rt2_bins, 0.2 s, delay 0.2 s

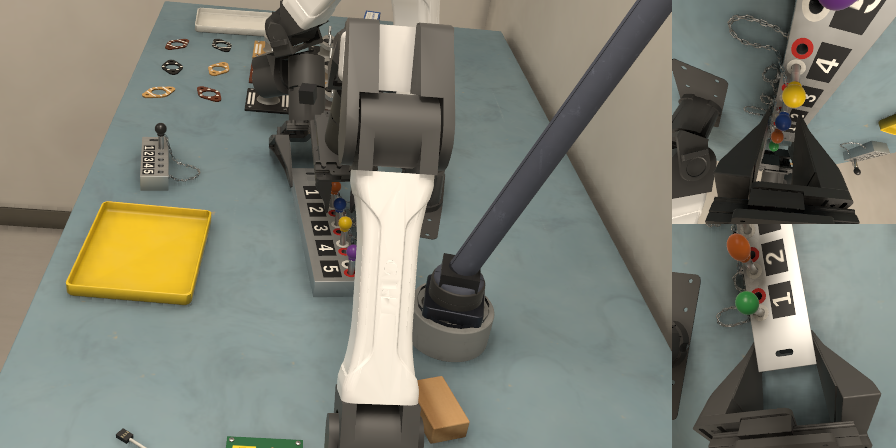R 223 -275 19, -19 55 -82, 95 32 -1, 60. L 164 -156 58, 13 -42 -90, 95 32 -2, 32. Camera 65 788 649, 9 -83 -55, -98 -17 10

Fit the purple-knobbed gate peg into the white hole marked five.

0 128 128 128 128 128 128 68 127 131 134 130 129 128 147
